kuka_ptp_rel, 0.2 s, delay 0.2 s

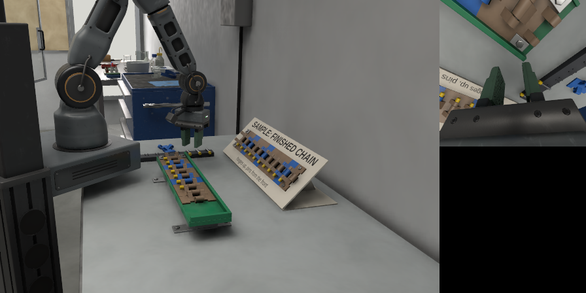R joints 27 21 133 -1 27 -43, 349 -150 96, -1 0 -100, -27 96 0, 30. Torso joints 584. Base. Camera -567 -982 459, 75 59 -29, 62 -78 2

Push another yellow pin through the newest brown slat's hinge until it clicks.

PTP_REL {A1 -4.28, A2 4.72, A3 -3.61, A4 0.07, A5 -0.79, A6 -8.18}
